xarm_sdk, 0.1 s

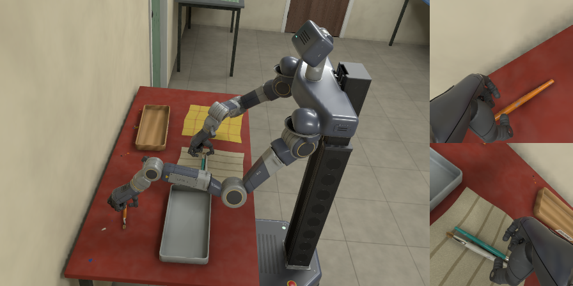R 416 -36 62, -29 1 -96, 96 -2 -29, 21, tips 17 22 106, 17 72 108, 7 44 74, -10 40 66, -22 40 59. L 699 278 27, 0 0 -100, -98 -17 0, 20, tips 17 -22 106, 17 -71 108, 6 -44 74, -10 -40 65, -21 -40 59. Base. Camera 399 1295 1135, -2 -80 -60, -100 -4 8
right.set_servo_cartesian([415.6, -35.6, 62.4, -162.9, -0.2, 88.5])
right.set_gripper_position(186)
right.move_thumb(16.9, 21.9, 106.1)
right.move_index(16.6, 71.8, 107.9)
right.move_middle(6.6, 44.0, 74.0)
right.move_ring(-9.7, 40.1, 65.6)
right.move_little(-21.6, 39.6, 59.3)
left.set_servo_cartesian([699.0, 277.8, 27.4, -179.9, 0.0, -80.0])
left.set_gripper_position(178)
left.move_thumb(17.1, -22.5, 106.3)
left.move_index(16.9, -71.3, 107.8)
left.move_middle(6.2, -43.8, 74.2)
left.move_ring(-9.5, -40.0, 65.5)
left.move_little(-21.5, -39.5, 59.2)
base.move(0.0, 0.0, 0.0)

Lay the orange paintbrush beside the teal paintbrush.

right.set_servo_cartesian([415.8, -35.5, 62.3, -162.9, -0.2, 88.5])
right.move_thumb(16.8, 21.8, 106.1)
right.move_index(16.5, 71.9, 107.8)
right.move_middle(6.6, 44.0, 74.1)
right.move_ring(-9.7, 40.1, 65.3)
right.move_little(-21.5, 39.6, 59.3)
left.set_servo_cartesian([699.0, 273.9, 25.3, -180.0, 0.0, -79.5])
left.set_gripper_position(179)
left.move_thumb(17.0, -22.4, 106.4)
left.move_index(16.5, -70.9, 107.7)
left.move_middle(6.3, -43.8, 74.3)
left.move_ring(-9.5, -39.6, 64.9)
left.move_little(-21.3, -39.5, 59.2)
base.move(-0.1, 0.1, 0.0)
